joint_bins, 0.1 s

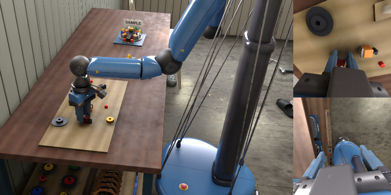R joints 71 -7 121 0 -114 0, 178 -493 108, 0 0 -100, -94 -33 0, 94. L joints 19 18 77 0 -94 -41, 519 371 32, 0 0 -100, -37 -93 0, 27. Torso joints 718. Base. Camera 110 1288 783, 14 -82 -55, -98 -21 5

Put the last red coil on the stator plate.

128 128 128 128 128 128 255 128 128 130 128 126 128 0 128 128 128 128
